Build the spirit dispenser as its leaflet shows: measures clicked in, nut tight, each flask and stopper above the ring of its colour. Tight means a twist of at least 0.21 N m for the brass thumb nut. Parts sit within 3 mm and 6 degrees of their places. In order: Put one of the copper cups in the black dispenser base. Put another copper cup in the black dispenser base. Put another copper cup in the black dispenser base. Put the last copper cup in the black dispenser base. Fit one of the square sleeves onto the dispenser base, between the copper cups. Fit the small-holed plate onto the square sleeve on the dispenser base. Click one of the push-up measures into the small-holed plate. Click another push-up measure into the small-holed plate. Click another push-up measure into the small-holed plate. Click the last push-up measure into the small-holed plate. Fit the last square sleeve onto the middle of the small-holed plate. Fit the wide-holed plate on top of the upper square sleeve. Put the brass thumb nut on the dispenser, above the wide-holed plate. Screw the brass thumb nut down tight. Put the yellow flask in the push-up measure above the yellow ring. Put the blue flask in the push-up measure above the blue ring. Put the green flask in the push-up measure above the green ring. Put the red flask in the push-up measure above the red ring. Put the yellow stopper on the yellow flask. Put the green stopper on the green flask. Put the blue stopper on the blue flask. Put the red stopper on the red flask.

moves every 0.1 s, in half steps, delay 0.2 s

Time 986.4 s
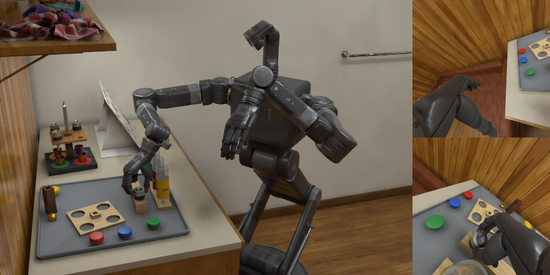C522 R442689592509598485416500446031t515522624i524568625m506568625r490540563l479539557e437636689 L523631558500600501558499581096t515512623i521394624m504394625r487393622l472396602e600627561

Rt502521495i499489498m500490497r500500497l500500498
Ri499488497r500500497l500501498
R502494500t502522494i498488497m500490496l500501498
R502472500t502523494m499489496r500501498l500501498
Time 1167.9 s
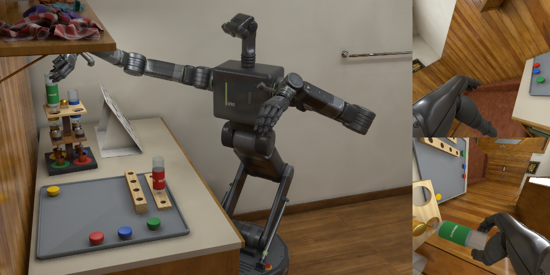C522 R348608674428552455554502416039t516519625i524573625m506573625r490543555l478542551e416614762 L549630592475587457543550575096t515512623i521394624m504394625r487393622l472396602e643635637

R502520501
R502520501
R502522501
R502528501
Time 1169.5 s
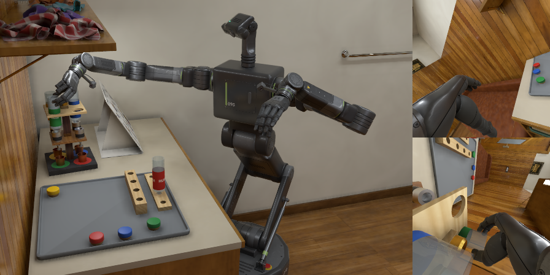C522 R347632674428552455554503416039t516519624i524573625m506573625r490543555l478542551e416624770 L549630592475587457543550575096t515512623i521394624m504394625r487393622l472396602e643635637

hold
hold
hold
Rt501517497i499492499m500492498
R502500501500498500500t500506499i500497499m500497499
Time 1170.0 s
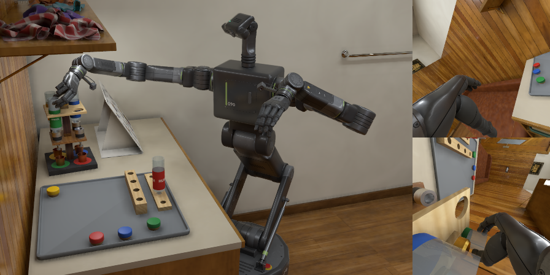C522 R348633674428552455554502416039t515519624i524573625m506573625r490543555l478542551e416625771 L549630592475587457543550575096t515512623i521394624m504394625r487393622l472396602e643635637

Rt500499500i500501500m500501500
Rt500499500i500501500m500501500
R500498500t501499500i500502500m500502500
R500496500t501498500i500502500m500502500
Rt501495500i500506500m500506500r500499501l500499501
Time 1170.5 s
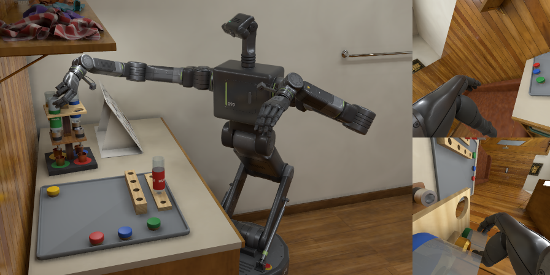C522 R348634674428552454555502416043t514516624i524574625m506574626r490543555l478542551e416625771 L549631592475587457543550575096t515512623i521394624m504394625r487393622l472396602e643635637

Rt500492500i500510500m500510500r500499502
Ri500508500r500499505l501498505
Rt500497500r500499504l500499504
Rr500498506l500499503
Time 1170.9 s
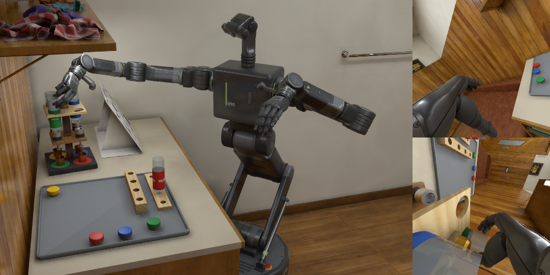C522 R347634674428552454555502416057t515510624i524582626m506582626r490542557l478541552e416625771 L549630592475587457543550575096t515512623i521394624m504394625r487393622l472396602e643635637

R502482501r500499505l500499504
R502456501r500499505l501499504e498480492
R524440490r500500502
R558446472r500500501
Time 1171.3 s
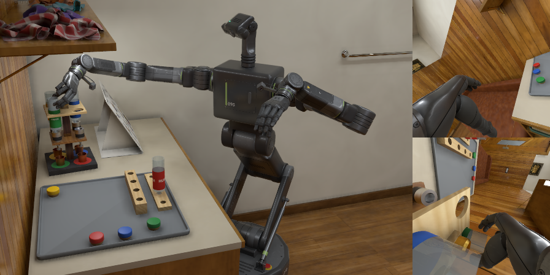C522 R347633674428552454555502416061t515509624i524584625m506585626r490540563l478539556e416625770 L549630592475587457543550575096t515512623i521394624m504394625r487393622l472396602e643635637

R590466455500502500500
R603484448
R604500445500502500500
R603512444501502498500
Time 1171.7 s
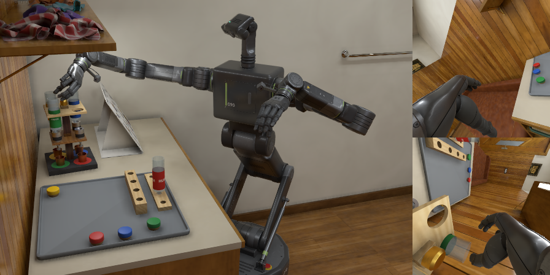C522 R357623669428552455554502416061t515509624i524584625m506585626r490540566l479539559e416621770 L549630592475587457543550575096t515512623i521394624m504394625r487393622l472396602e643635637

R601522443501504498500e497494485
R599528442499504497500e495494479
R597534445498504499500e498494474
R597542445498504499500e497498462
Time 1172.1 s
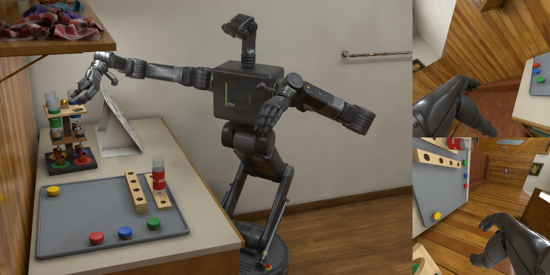C522 R379626656427553457552502415061t515509624i524584625m506585626r490540566l479539559e415620768 L549630592475587457543550575096t515512623i521394624m504394625r487393622l472396602e643635637

R596542447498506499500
R594544448499506497500
R594544448
R595544449501504498500
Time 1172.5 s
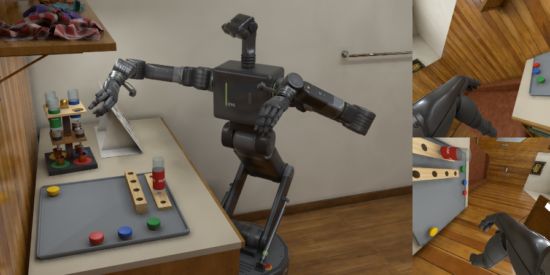C522 R396633646426553459550501413061t515509624i524585625m506585626r490540566l479539559e415620762 L549631592475587457543550575096t515512623i521394624m504394625r487393622l472396602e643635637

R599542451500506500500
R599538451498506499500e509504419
R599536451498504499500
R600534453499504497500
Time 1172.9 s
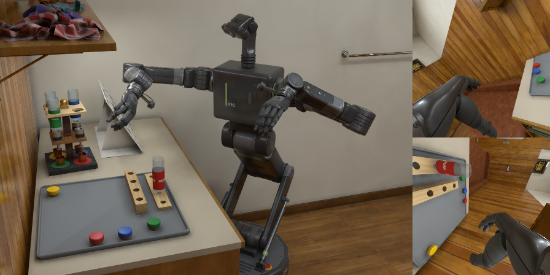C522 R418644635425554462546501411061t515509624i524585625m506585626r490540566l479539559e416623745 L549631592475587457543550575096t515512623i521394624m504394625r487393622l472396602e643635637

R602536453
R601534454500504500500
R601534456e539512405
R595530458e545510411
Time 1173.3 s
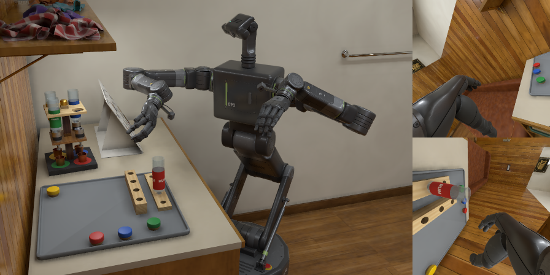C522 R435650626425554463544500410061t515509624i524585625m506585626r490540566l479539559e419624731 L549631592475587457543549575096t515512623i521394624m504394625r487393622l472396602e643635637

R580526465e540510429
R558522477
R533516488
R514506496498500499500
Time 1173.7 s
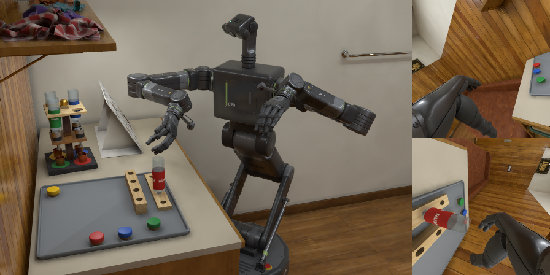C522 R454657617424554464543500410061t515509624i524585625m506585626r490540566l479539559e427627714 L549631592475587457543550575096t515512623i521394624m504394625r487393622l472396602e643635637

R502502501
R498500504
hold
hold
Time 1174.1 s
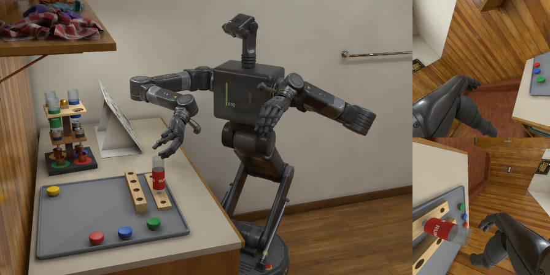C522 R459659615424554464543500409061t515509624i524585625m506585626r490540566l479539559e430628710 L549631592475587457543549575096t515512623i521394624m504394625r487393622l472396602e643635637

hold
hold
R498500504
R495500504
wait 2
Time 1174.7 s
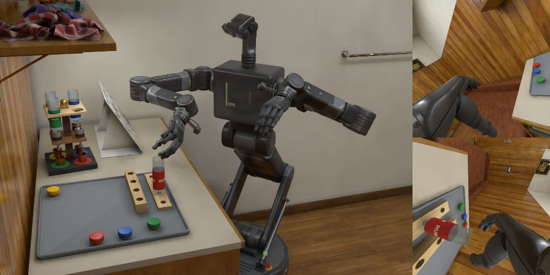C522 R458660615424554464543500410061t515509624i524585625m506585626r490540566l479539559e429629710 L549631592475587457543550575096t515512623i521394624m504394625r487393622l472396602e643635637

hold
R500514504t500503500i500499500m500499500
R500532504t500509500i500496500m500496499r500500499l500500499
R500544504t500504500i500498500m500498500r500500501l500501500
R499542502t500498500i500500499l500500501
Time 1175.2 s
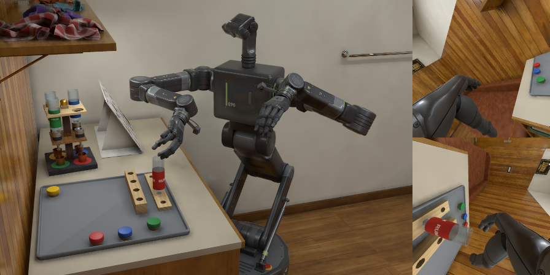C522 R458660615424554464543500410060t515509624i524584625m506585626r490540566l479539559e429629710 L549631592475587457543550575096t515512623i521394624m504394625r487393622l472396602e643635637

R500534504i500501500r500500501
R500526504i500501500
hold
R499502502
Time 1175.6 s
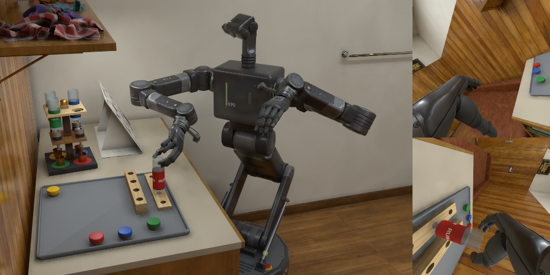C522 R458669615424554464543500410057t515511624i524583625m506583625r490540567l479539560e429634710 L549631592475587457543549575096t515512623i521394624m504394625r487393622l472396602e643635637

R499498502
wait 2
Rt500505500i500495500m500495500
hold
Rt500505500i500495500m500495500
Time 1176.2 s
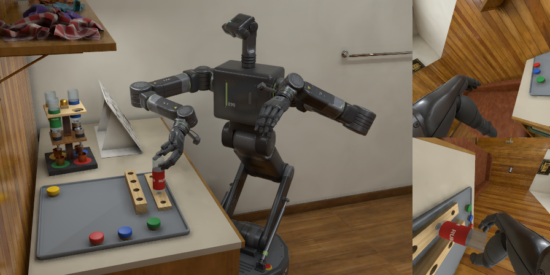C522 R458671615424554464543500410058t515510624i524583625m506583626r490540567l478539560e429635710 L549631592475587457543550575096t515512623i521394624m504394625r487393622l472396602e643635637

Rt500504500i500495500m500495500
Rt500504500i500495500m500495500
Rt500504500i500495500m500495500
Rt499500500i500495500m500494500
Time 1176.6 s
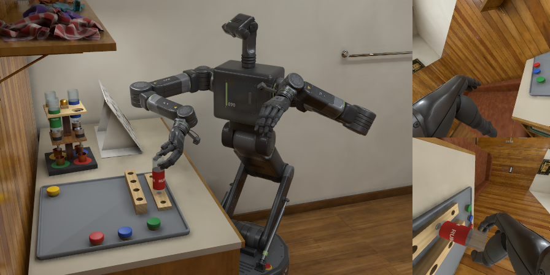C522 R458671616424554464543500410043t515517624i524575625m506575626r490540567l478539560e429635710 L549631592475587457543550575096t515512623i521394624m504394625r487393622l472396602e643635637

Rt500504499i500499500m500498499r500500499l500500499
Rt501513498i499496499m500495498r500500497l501501498
Rt501522495i499493498m500493497l501500497
Rt501522495i499490498m500491497r500500497l501501497
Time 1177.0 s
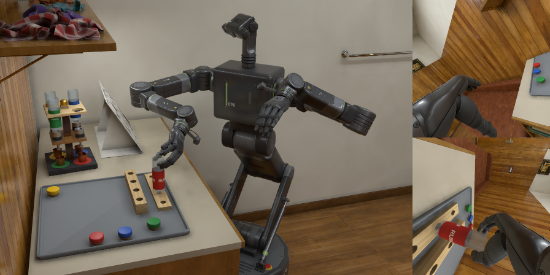C522 R458671615424554464543500410042t515516624i524573625m506573626r490540566l478539559e429635710 L549631592475587457543550575096t515512623i521394624m504394625r487393622l472396602e643635637

Rt501522496i499489498m500489497r500500497
Rt501521496r500500497l500500498
Rr500500497l500500498
Rr500500497l500500498
R499494502
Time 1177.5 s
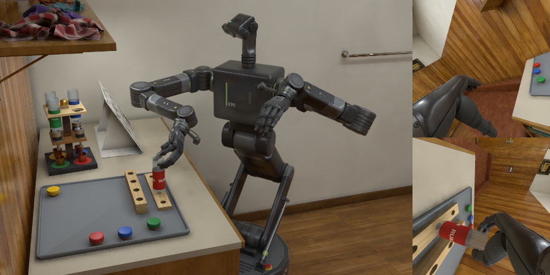C522 R458671616424554464543500410039t515519624i524573625m506573625r490540562l479540556e429635710 L549631592475587457543550575096t515512623i521394624m504394625r487393622l472396602e643635637

R499472502r500501497l500501498e499478497
R494444506500502500500
R473430524500508500500
R446434546500516500500r499501499l500501498
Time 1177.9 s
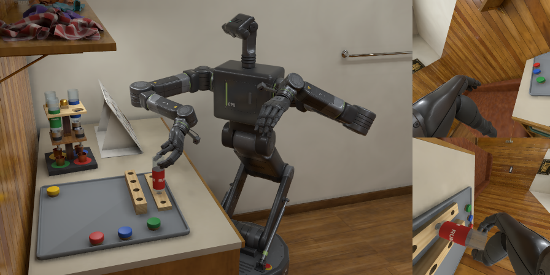C522 R458669615424554464543500410039t515519624i524573625m506573625r490540559l479540553e429634710 L549631592475587457543549575096t515512623i521394624m504394625r487393622l472396602e643635637

R425442560500522500500
R419444563498524499500e470470556
R417446562500526500500r500502499e472470557
R420444561500526500500e478470554
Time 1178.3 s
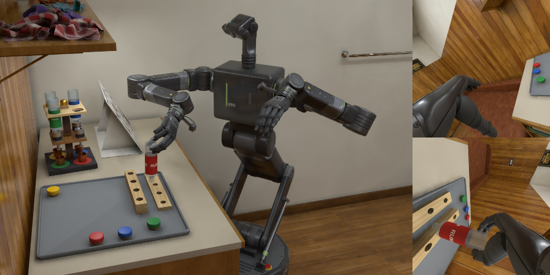C522 R449657623421554471534500406039t515519624i524573625m506573625r490542557l478541551e425628717 L549631592475587457543550575096t515512623i521394624m504394625r487393622l472396602e643635637

R420442561500526500500
R421438560500526500500
R422436556500526500500
R423430554500526500500
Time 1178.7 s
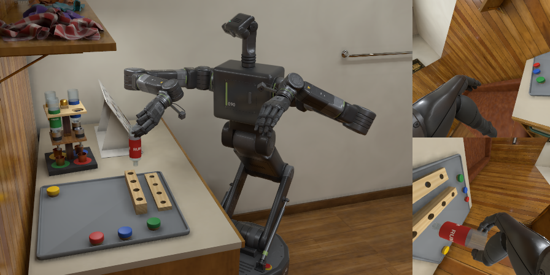C522 R432646635418555485517499402039t515519624i524573625m506573625r490543556l478542551e420622728 L549630592475587457543550575096t515512623i521394624m504394625r487393622l472396602e643634637

R427424552499526502500
R428422550500528500500e495468531
R429420548500528500500e501464523
R430420546500528500500
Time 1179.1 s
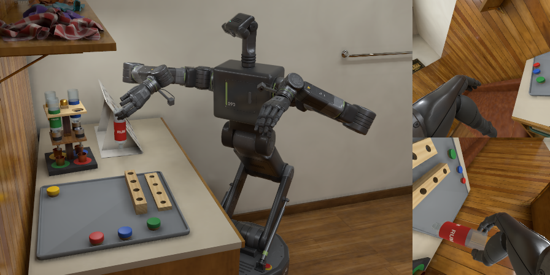C522 R415631648416554502497499400039t515519624i524573625m506573625r490543556l478542551e418616738 L549631592475587457543549575096t515512623i521394624m504394625r487393622l472396602e643635637

R428422550499528502500
R425428551499528502500
R420436557499528502500
R417444558500528500500
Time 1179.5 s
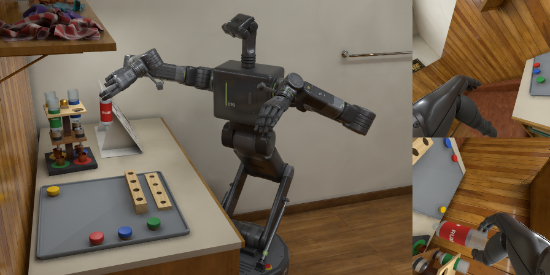C522 R403617656418555516481499402039t515519624i524573625m506573625r490543556l478542551e418611741 L549631592475587457543550575096t515512623i521394624m504394625r487393622l472396602e643635637

R414454563500528500500e500484525
R413464565500530500500e500486525
R415476566499528502500
R420486561499526502500 L501498503
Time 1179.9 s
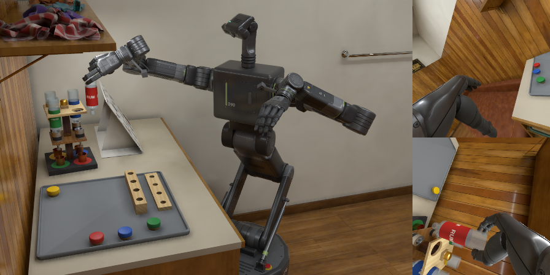C522 R384606670423555533460499409039t515519624i524573625m506573625r490543556l478542551e418607747 L549631592475587457543550575096t515512623i521394624m504394625r487393622l472396602e643635637

R438496548499520502500
R457500534500516500500
R480502516
R494502506
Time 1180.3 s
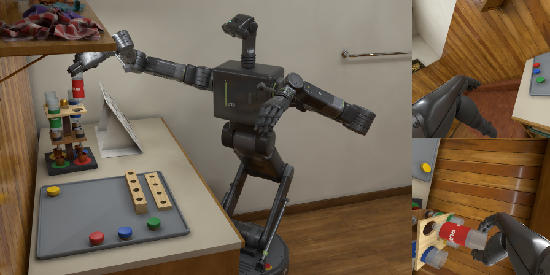C522 R370604681429555544446498416039t515519624i524573625m506573625r490543556l478542551e417608750 L549631592475587457543550575096t515512623i521394624m504394625r487393622l472396602e643635637

hold
R504498502499500502500
hold
hold
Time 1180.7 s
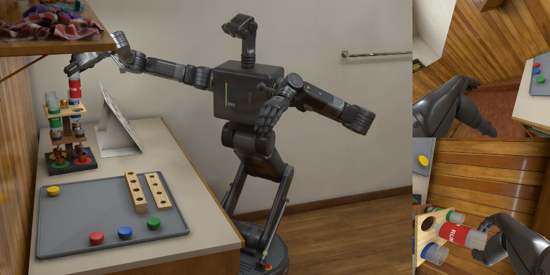C522 R367604683431555547443499418039t515519624i524573625m506573625r490543556l478542551e417609750 L549631592475587457543549575096t515512623i521394624m504394625r487393622l472396602e643635637

hold
hold
hold
R504496500
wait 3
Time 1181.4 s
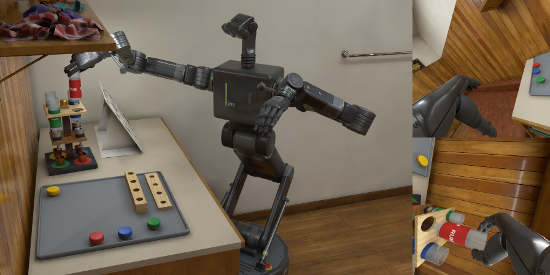C522 R368604683431555547443498418039t515519624i524573625m506573625r490543556l478542551e417609750 L549631592475587457543550575096t515512623i521394624m504394625r487393622l472396602e643635637

R501504503499500497500
R498510504500500496500
R498516504
R499516502499500497500
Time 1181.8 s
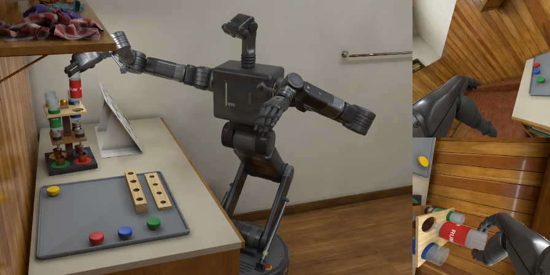C522 R368605683431556547443499418039t515519624i524573625m506573625r490543556l478542551e417609750 L549631592475587457543550575096t515512623i521394624m504394625r487393622l472396602e643635637

R502518501
R501518503
R501520503
R502520501
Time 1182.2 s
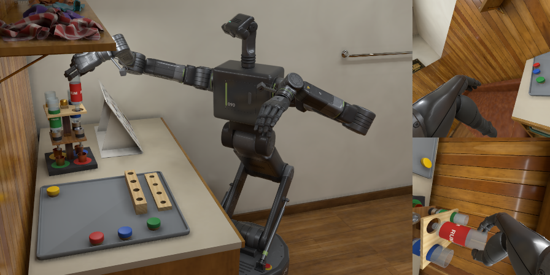C522 R368609683432557547443499418039t515519624i524573625m506573625r490543556l478542551e417610751 L549631592475587457543550575096t515512623i521394624m504394625r487393622l472396602e643635637

R503522499
R502522501
R501526503
R501534503e498510512
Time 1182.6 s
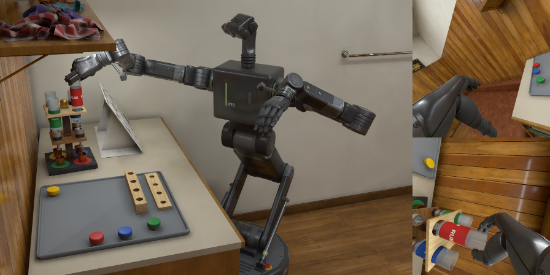C522 R368614682432557547443499418039t515519624i524573625m506573625r490543556l478542551e416612752 L549631592475587457543550575096t515512623i521394624m504394625r487393622l472396602e643635637

R502544501e497512510
R502548501e497514510
R502546501
R502540501
